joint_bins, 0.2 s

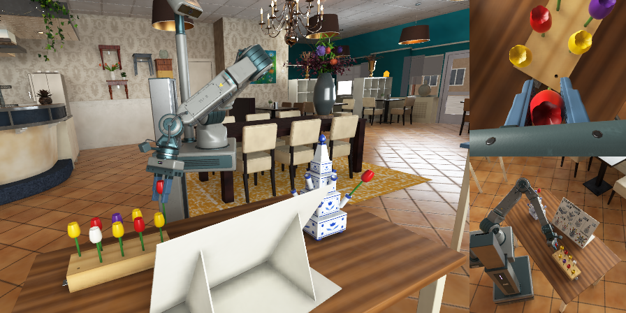R joints 50 60 -67 123 -85 -42 -57, -62 -473 179, -18 -31 -93, -87 49 1, 28. Torso joints 588. Base. Camera 184 -1215 487, -2 97 -24, 100 1 -4

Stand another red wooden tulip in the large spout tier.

103 114 120 144 125 129 113 46 127 128 128 128
